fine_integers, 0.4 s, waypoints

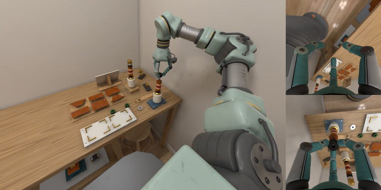R 448 -466 237, 0 -2 -100, 64 77 -2, 26, tips 0 -21 145, 18 10 146, -18 10 146. L 278 281 302, 0 0 -100, 50 87 0, 55, tips 0 36 146, 31 -18 146, -31 -17 146. Base. Head -39 42. Camera 90 -53 556, 58 -47 -67, -63 -78 0
44829,-46592,23728,10703,29468,-322,2564,0,-2124,14543,1810,1024,14556,-1793,979,14584,27784,28092,30188,-8078,-30329,-42,5520,0,3569,14621,3075,-1799,14627,-3102,-1722,14603,0,0,0,-6759,7292

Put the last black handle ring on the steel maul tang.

44863,-46606,23288,10708,29475,-317,1080,0,-899,14015,259,87,13761,-193,180,13747,27773,28110,30184,-8082,-30338,-43,5503,0,3578,14619,3081,-1812,14623,-3105,-1735,14596,-12,6,2,-6752,7292
